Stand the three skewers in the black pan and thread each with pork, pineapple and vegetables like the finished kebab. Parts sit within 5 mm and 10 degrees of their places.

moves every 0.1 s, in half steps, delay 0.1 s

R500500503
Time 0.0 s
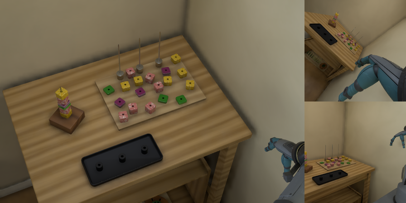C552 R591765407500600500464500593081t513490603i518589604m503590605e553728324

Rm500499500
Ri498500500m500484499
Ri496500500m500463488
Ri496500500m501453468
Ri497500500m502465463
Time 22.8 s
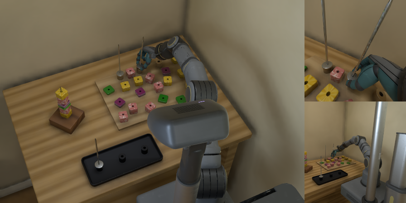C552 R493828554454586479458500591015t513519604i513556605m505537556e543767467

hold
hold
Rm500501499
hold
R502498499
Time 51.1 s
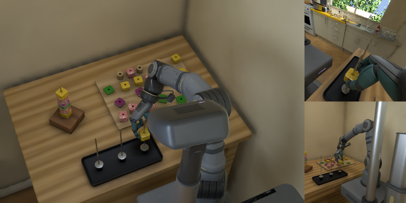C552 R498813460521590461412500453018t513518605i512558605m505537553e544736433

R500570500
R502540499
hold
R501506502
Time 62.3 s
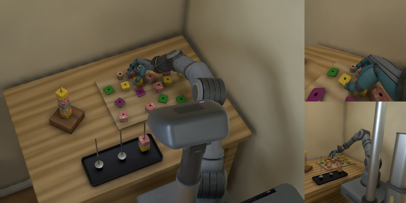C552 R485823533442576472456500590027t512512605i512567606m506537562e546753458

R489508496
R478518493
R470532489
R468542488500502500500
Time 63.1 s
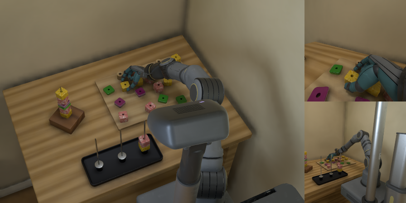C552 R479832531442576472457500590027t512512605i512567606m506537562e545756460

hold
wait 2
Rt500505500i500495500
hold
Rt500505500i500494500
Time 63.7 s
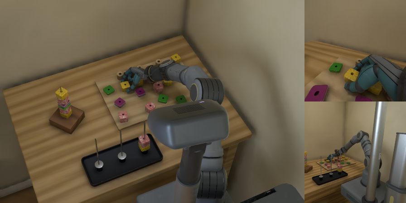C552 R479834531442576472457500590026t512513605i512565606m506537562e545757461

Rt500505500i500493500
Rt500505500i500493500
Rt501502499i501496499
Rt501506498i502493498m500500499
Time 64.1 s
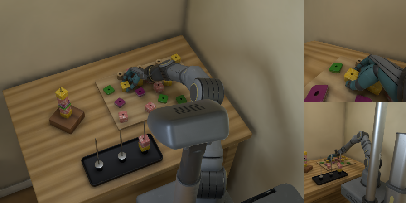C552 R479834531442576472457500590019t512517605i512560606m506537562e545757461

Rt501509498i502492498m500500497
R500486500
R500464500i500492498m500500497
R502430499500498500500m500500497
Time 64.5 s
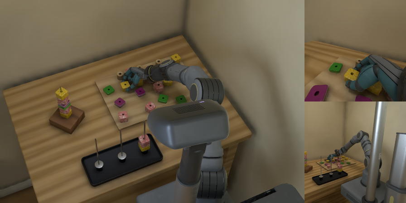C552 R479833531442576472457500590018t513518604i513559605m506537560e545757461

R500394497500494500500
R497368487500482500500
R490354469500462500500m500500498
R485360439500442500500
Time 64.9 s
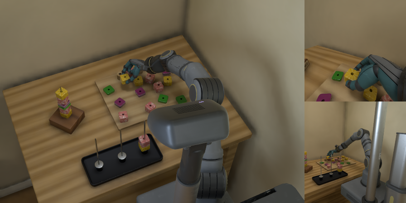C552 R479819531443576471454500589017t513518604i512558605m506537557e544751456

R477378409499428498500
R471404380499422498500m500500498
R465426361499418498500
R462440351500416500500
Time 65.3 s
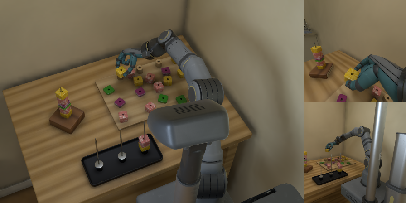C552 R476798518457577453426500568018t513518604i512558605m506537555e543747452

R459448345498416501500
R460452342498416501500
R460454342498416501500
R458458341500416500500
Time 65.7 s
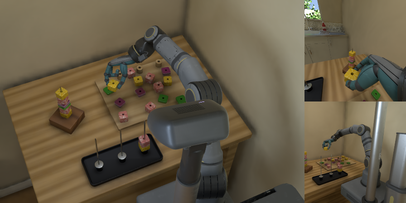C552 R471789493482577439404500528017t513518604i512558605m506537554e540744447

R459466338500416500500
R459476335498418501500
R459490335497424500500
R463500350497438500500
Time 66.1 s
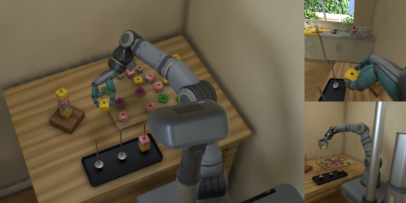C552 R465783467512577438402500482017t513518604i512558605m506537554e535742444

R470506373499456498500
R481506411500476500500
R491504450
R496500480498496501500
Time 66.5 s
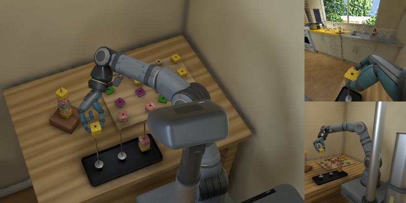C552 R460784445530577443411501454017t513518604i512558605m506537554e531741439

hold
hold
R501500502
hold
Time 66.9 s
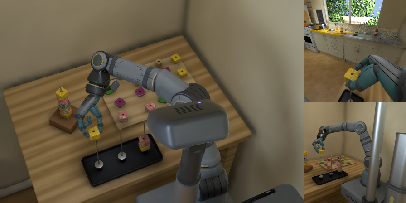C552 R459784442531577443412500452017t513518604i512558605m506537554e531740439

R504512502
R504522502
R503530503
R501534502
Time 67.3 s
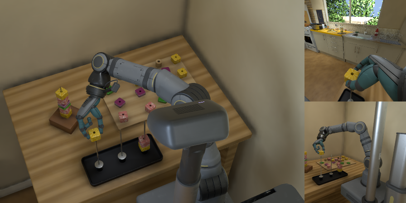C552 R460786442531576443412500452017t513518604i512558605m506537554e531741439

R501540502
R501550502
R501572502
R501596502
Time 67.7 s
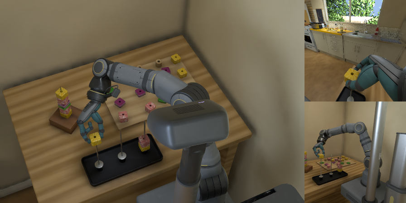C552 R460793442531576443412500453017t513518604i512558605m506537554e530741440

R501612502
R501620502
R501618502
R501614502
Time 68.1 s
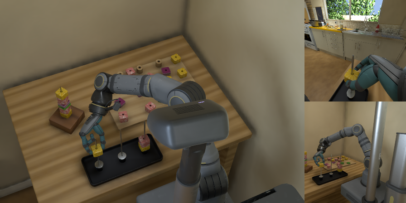C552 R460811442531576443412500452017t513518604i512558605m506537554e528745445

R500594500
R502572499
R502542499
hold
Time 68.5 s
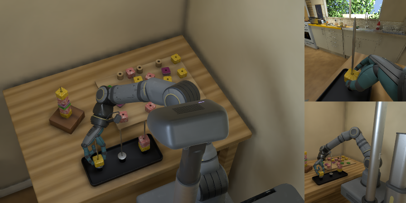C552 R460826442531576443412500452017t513518604i512558605m506537554e525751451

R501504502t499509499m500501499
hold
hold
hold
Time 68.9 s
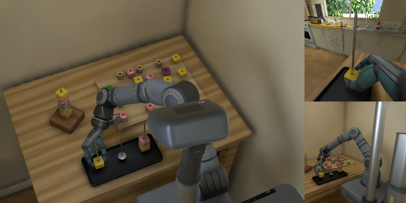C552 R460828442531576443412500453018t512518605i512558605m506538553e525752451

R501500502t500504499i501496499
Rt501500500i500499500
Rt500499500i500501500
R498498504t500498500i500501500
R490490525t500498500i500502500
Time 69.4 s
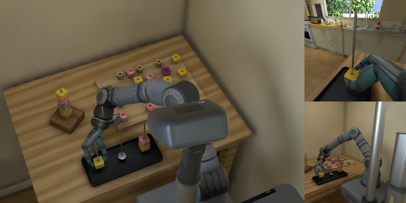C552 R460828442531576443412500453020t512517605i512560605m506538553e525752451

R482480553t500497500i500503500
R486460588500506500500t500496500i500505500m500499504
R503442614500510500500t500498500m500498506
R528432631500516500500m500498506
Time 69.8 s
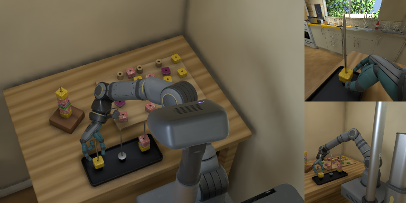C552 R457825449530576443412500453024t512514605i512563605m506538553e524754453

R550438639500518500500m500500505
R566460644500520500500m499501504
R572488646500520500500
R574518645500520500500
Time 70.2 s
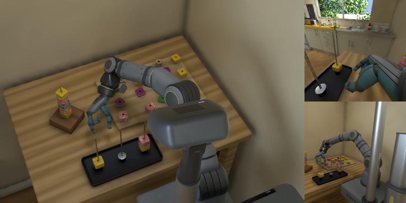C552 R463816471525577441408500462026t512513605i512566605m505536561e527758458

R570538637500518500500m500500501
R561546617500514500500
R548542593
R528528557500504500500
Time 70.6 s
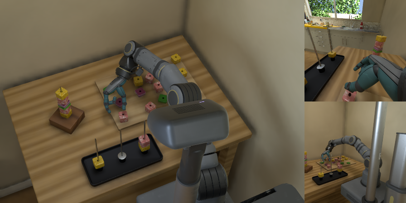C552 R474820493518576438404500472026t512513605i512566605m505537562e529770466

R515516529
hold
hold
R500498500
